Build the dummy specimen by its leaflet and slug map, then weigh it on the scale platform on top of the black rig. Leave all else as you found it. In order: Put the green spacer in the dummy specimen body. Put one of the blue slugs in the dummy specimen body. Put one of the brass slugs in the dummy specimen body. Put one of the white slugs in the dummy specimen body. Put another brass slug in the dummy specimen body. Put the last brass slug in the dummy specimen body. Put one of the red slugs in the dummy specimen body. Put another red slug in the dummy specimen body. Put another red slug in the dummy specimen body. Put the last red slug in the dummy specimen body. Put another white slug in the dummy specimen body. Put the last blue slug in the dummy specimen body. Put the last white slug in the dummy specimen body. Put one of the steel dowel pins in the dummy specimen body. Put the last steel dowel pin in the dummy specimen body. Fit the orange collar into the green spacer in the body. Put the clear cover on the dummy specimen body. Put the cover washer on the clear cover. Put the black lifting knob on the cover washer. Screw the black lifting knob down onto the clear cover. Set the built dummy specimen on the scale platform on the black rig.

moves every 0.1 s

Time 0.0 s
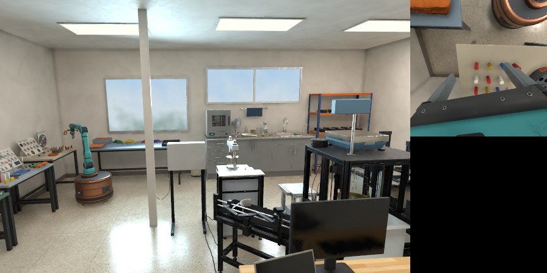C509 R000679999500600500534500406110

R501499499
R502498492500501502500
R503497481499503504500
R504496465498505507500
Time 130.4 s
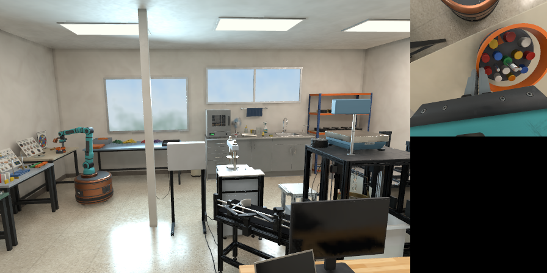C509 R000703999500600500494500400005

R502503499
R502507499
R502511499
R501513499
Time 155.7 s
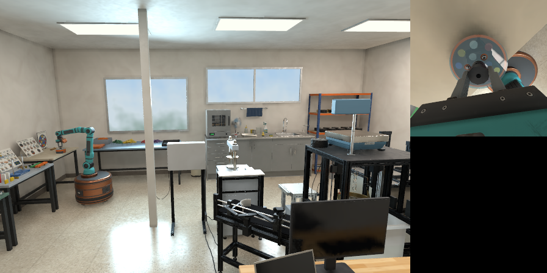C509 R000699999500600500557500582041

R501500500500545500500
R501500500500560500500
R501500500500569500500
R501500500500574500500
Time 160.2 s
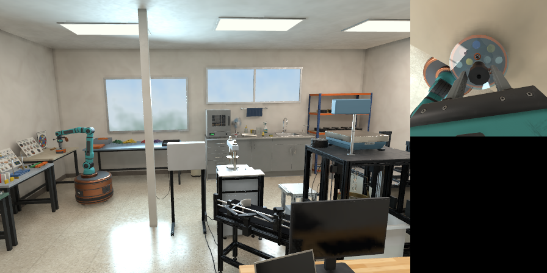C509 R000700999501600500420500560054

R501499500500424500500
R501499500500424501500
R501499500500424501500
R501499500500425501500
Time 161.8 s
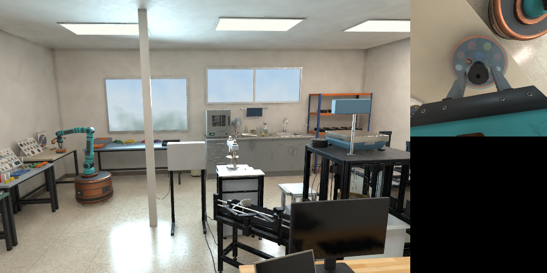C509 R000700999500600500593500464054

R501499500500425500500
R501499500500425500500
R501499500500425500500
R501499500500427499500
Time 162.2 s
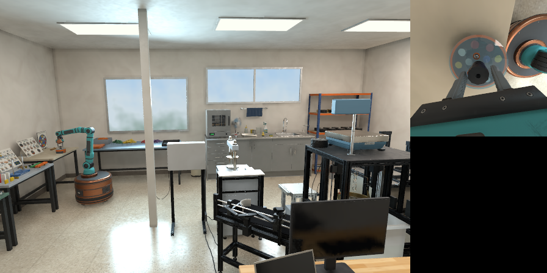C509 R000700999499600500590501544054

R501499500500436500500
R501499500500450500500
R501499500500469500500
R501499500501484500476
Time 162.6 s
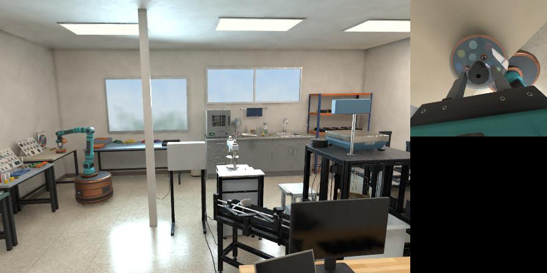C509 R000700999500600499555501584054

hold
hold
hold
R501499500500503500500
R501499500500514500500
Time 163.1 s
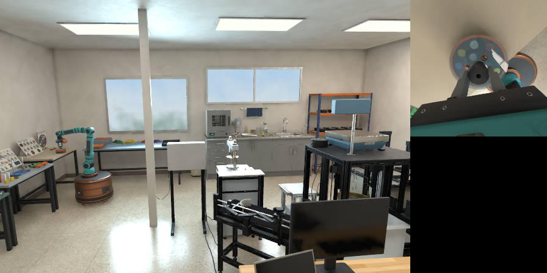C509 R000700999500600500553500585041

R501499500500528500500
R501499500500546500500
R501499500500560500500
R501499500500570500500
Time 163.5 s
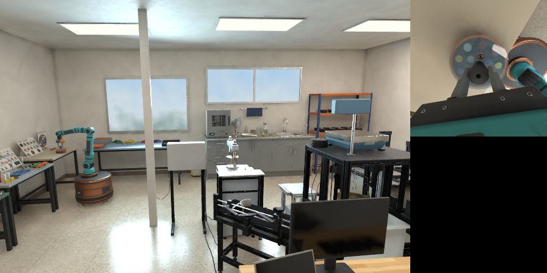C509 R000700999500600500582500557041

R501499500500574500500
R501499500500575500500
R501499500500575500500
R501499500500575500500
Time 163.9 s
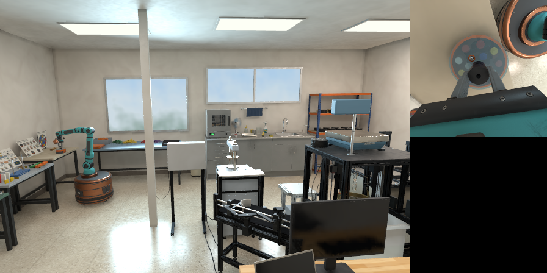C509 R000700999500600500598500480041

R501499500500576500500
R502499500500576500500
R502499500500576500500
R502499500500575500500
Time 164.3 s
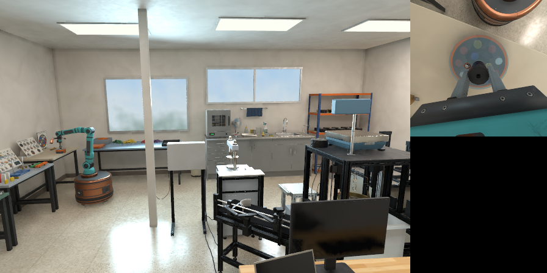C509 R000700999500600500551500414041

R502499500500575500500
R502499500500575500500
R502499500500576500500
R502499499500576500500
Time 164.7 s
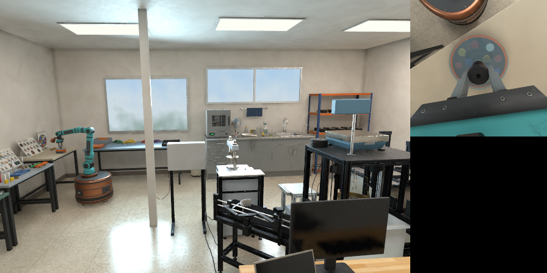C509 R000700999500600500472500404041

R502499499500576500500
R502499499500576500500
R502499499500576500500
R502499499500575500500
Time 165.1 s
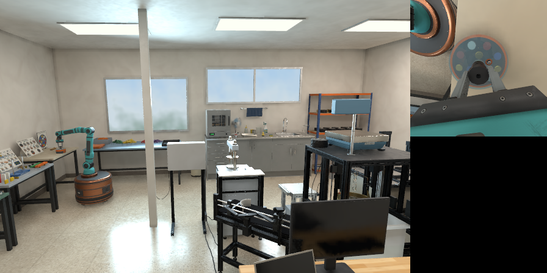C509 R000700999500600500410500457041

R502499499500575500500
R501499499500575500500
R501499499500576500500
R501499499500576500500
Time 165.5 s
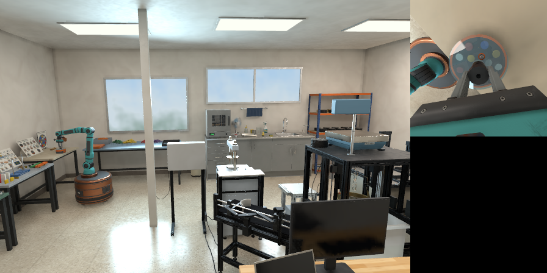C509 R000700999500600500407500537041

R501499499500576500500
R501499499500574500500
R501499499500566500500
R501499499500554500500
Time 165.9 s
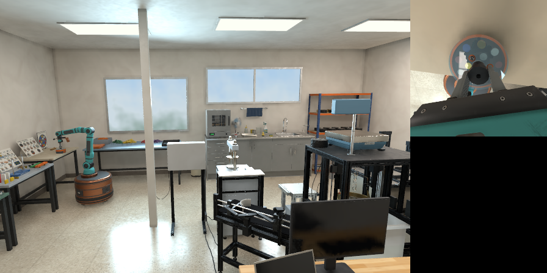C509 R000700999500600500462500593041

R501499499500535500500
hold
R501499499500507500500
hold
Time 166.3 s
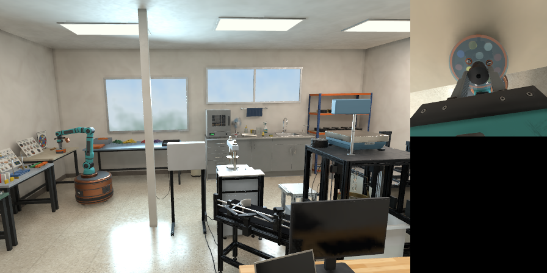C509 R000700999500600500492500600041

hold
hold
R501499499500499500513
hold
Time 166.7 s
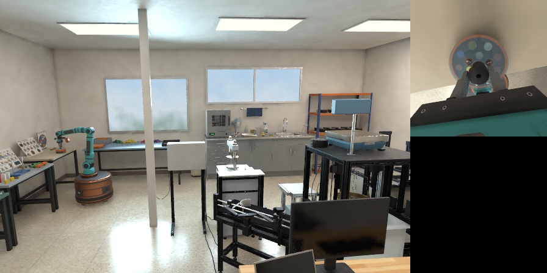C509 R000700999500600500493500600053

hold
R501499500500500500500
R501499500500495500500
R501499500500483500500
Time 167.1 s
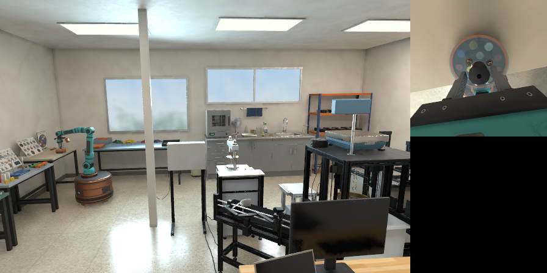C509 R000700999500600500492500600054

R501499500500467500500
R501498500500449500500
R501499500500436500500
R501499500500428501500
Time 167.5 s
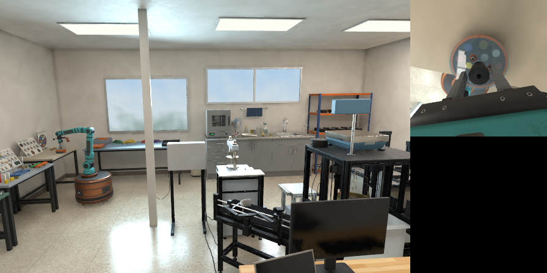C509 R000700999501600500440501580054

R501499500500425501500
R501499500500425501500
R501499500500425500500
R501499500500425500500
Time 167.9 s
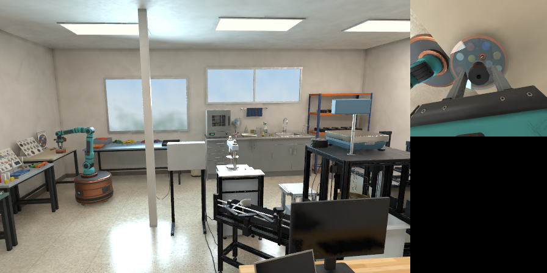C509 R000700999501600500402501521054

R501499500500424501500
R502499500500424501500
R502499500500424501500
R501499500500425501500
